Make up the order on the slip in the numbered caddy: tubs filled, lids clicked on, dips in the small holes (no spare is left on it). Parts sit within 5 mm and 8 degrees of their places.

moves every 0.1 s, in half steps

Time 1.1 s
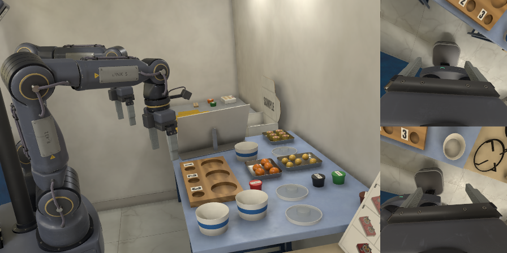C517 R472592494500600500550500414110e410522447 L433586571500600500551500414110e356521583

R497498500 L497498500
R497494500 L498494499
R497480500e500482500 L498480499e500482500
R498462499e498464499 L497462498e500464500
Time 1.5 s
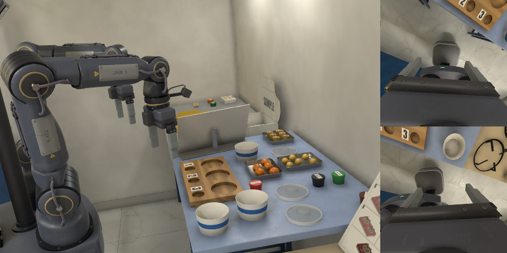C517 R472589494500600500550500414110e410522447 L433584571500600500551500414110e356520582

R498446499e498452499 L496446499e497452500
R496446499e498454499 L496448499e498454499
R497450500e500456500 L497450500e500456500
R498454499e500456500 L498454499e500456500
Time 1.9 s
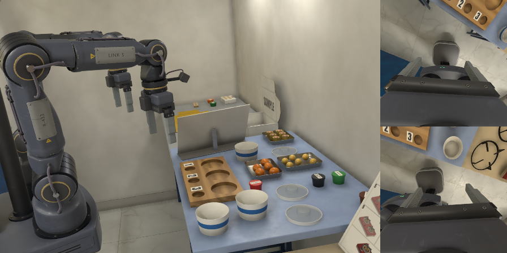C517 R472579494500600500550500414110e410512447 L433573571500600500551500414110e355510582

R498466499e502456501 L497466500e502456501
Re502470501 L498482499e502470501
L497496500
hold
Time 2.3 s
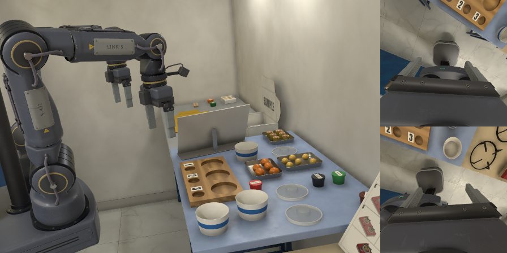C517 R472576494500600500550500414110e410506447 L433570571500600500551500414110e356504583

hold
hold
hold
B505503495
B514508485
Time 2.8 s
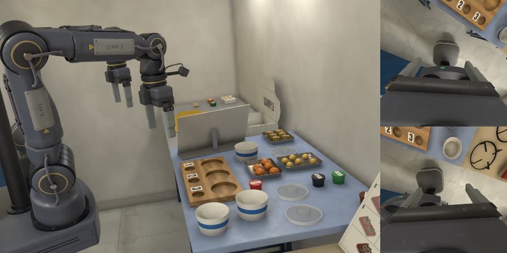C517 R472576494500600500550500413110e410506447 L433570571500600500550500414110e356505583

B524514474
B534520464
B543524455
B551528447
